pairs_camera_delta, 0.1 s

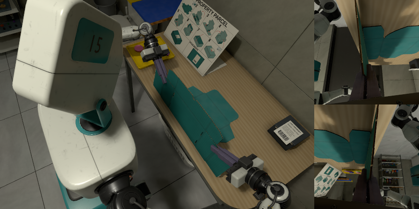R 229 173 794, -49 -36 79, -86 33 -38, 3. L 40 -114 963, 36 93 3, 85 -34 39, 3. Base. Camera 891, 5 -53 -85

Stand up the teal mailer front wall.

R: position x=-15 y=+5 z=-5 rotation rx=+5.1 ry=+6.6 rz=-3.8 grip=-3 | L: position x=-13 y=+7 z=-6 rotation rx=+4.1 ry=+7.3 rz=-3.7 grip=-3 | base forward=+0 left=+0 turn_left=+0.0
